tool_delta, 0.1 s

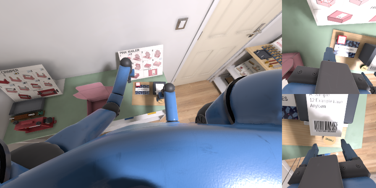R 187 797 334, -2 100 7, 98 0 22, 74. L -99 706 489, 0 99 14, 100 0 -1, 0. Base. Camera 1668, 0 90 43, 100 0 0

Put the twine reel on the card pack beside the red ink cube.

R500500500 L499508505500503499540 B500500500
